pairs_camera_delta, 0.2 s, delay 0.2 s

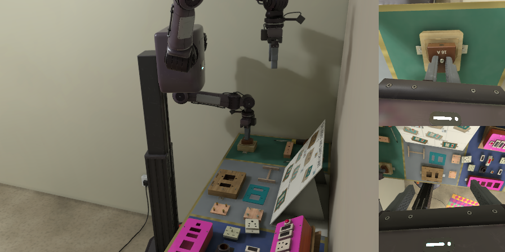R 302 -234 1216, 5 92 38, -15 39 -91, 110. L 326 60 1885, 6 92 38, 47 -36 80, 14. Base. Camera 870, -6 -92 -38

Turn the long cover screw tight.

R: position x=+0 y=+0 z=+0 rotation rx=+0.1 ry=+0.0 rz=-0.1 | L: position x=+0 y=+0 z=+0 rotation rx=-3.0 ry=-49.9 rz=-20.8 | base forward=+0 left=+0 turn_left=+0.0
